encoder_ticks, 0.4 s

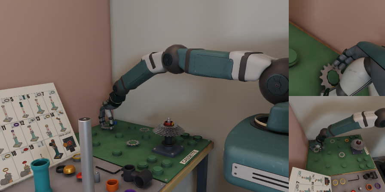R joints 13 77 42 23 0, 826 -167 19, 1 0 -100, 97 -23 1, 59, tips 15 7 125, 21 81 125, 5 82 126. Torso joints 646. Base. Camera 4 632 405, 58 -79 -20, -81 -59 -1
2200,2921,2527,2313,2047,59,15,7,125,21,81,125,5,82,126,646,0,0,2048

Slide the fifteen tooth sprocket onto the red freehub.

2203,2817,2667,2277,2048,44,15,12,125,21,78,125,4,80,125,646,0,0,2048
